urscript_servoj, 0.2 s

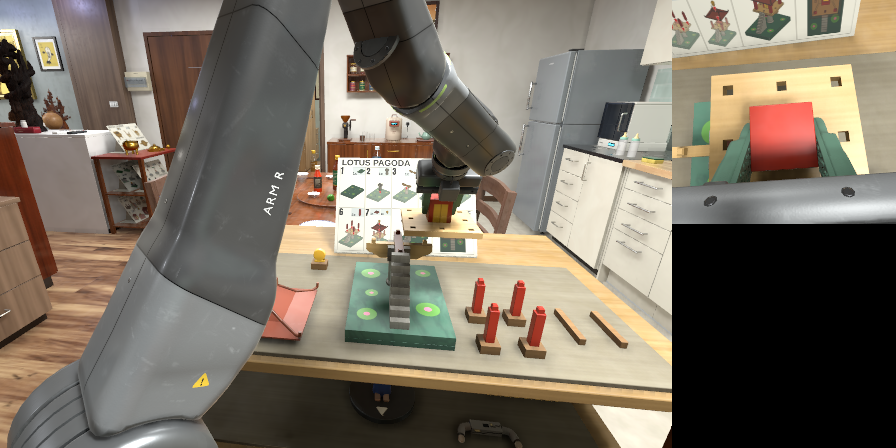R joints 43 35 81 -144 -41 -65, 614 -321 1083, 59 -1 -81, -1 -100 1, 46. Torso joints 473. Base. Camera -97 -183 1299, 93 11 -34, 11 -99 0
servoj([0.7428, 0.6111, 1.4135, -2.5143, -0.7193, -1.1269])
rq_move(149)
set_torso([0.473])
set_base([0.000, 0.000, 0.0000])

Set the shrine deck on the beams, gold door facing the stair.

servoj([0.6949, 0.5746, 1.4605, -2.5355, -0.6938, -1.0725])
rq_move(172)
set_base([0.000, 0.000, 0.0001])
